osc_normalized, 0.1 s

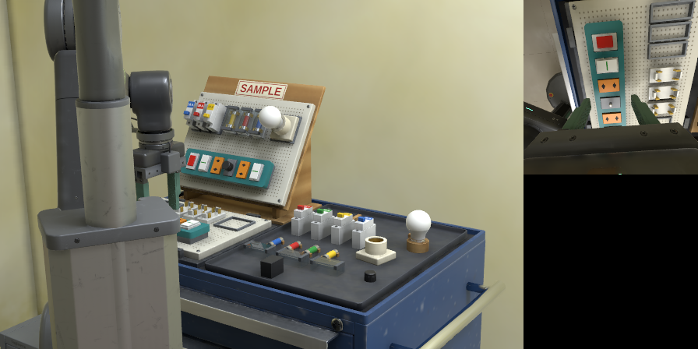R 509 -210 70, 0 0 -100, 55 -84 0, 70. Base. Camera -986 140 547, 90 -34 -26, -36 -93 -2

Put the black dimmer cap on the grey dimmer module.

[-0.113, -0.091, 0.020, 0.000, 0.000, 0.000, -0.27, 0.000, 0.000, 0.000]
